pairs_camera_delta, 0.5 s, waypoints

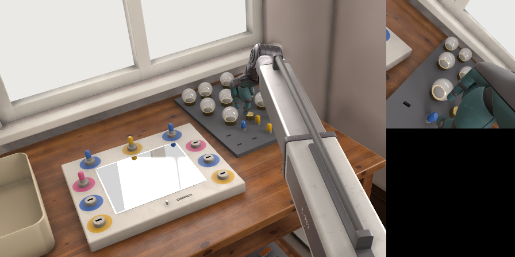R 147 -64 1351, 10 83 54, -47 -44 77, 12, tips 15 26 122, 15 69 123, 7 36 87, -8 32 78, -18 32 70. Base. Camera 1566, -10 -84 -54

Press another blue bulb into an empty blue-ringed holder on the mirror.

position x=+7 y=+8 z=+5 rotation rx=+0.0 ry=+0.1 rz=-0.1 grip=+1 thumb thumb_x=+0 thumb_y=+0 thumb_z=+0 index index_x=+1 index_y=+0 index_z=+0 middle middle_x=+0 middle_y=-1 middle_z=-1 ring ring_x=+0 ring_y=+0 ring_z=-2 little little_x=+0 little_y=+0 little_z=+0 | base forward=+0 left=+0 turn_left=+0.0
